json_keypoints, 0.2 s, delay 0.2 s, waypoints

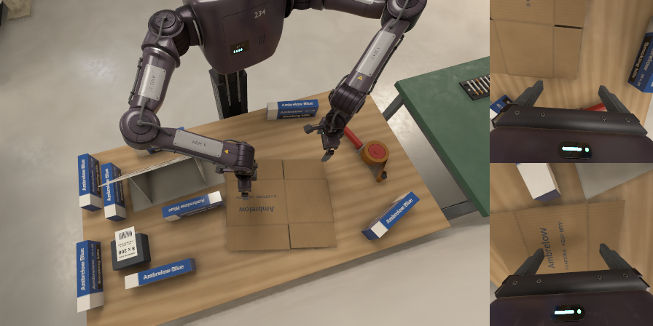R 450 -174 122, 0 0 -100, -91 41 0, 110. L 466 153 206, 0 0 -100, -91 41 0, 110. Base. Camera 731 -285 1069, -35 15 -92, 43 90 -3
{"right": {"points": [449.6, -174.7, 242.3, 508.8, -201.1, 122.2, 390.5, -147.2, 122.4]}, "left": {"points": [466.0, 152.9, 325.7, 406.6, 179.8, 205.8, 525.3, 126.7, 205.6]}, "base": [0.0, 0.0, 0.000]}

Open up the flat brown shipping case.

{"right": {"points": [450.9, -173.6, 229.6, 509.9, -200.6, 109.6, 391.1, -147.8, 109.7]}, "left": {"points": [535.8, 103.6, 255.7, 476.1, 129.3, 135.7, 595.1, 76.7, 135.8]}, "base": [0.2, 0.4, 0.000]}
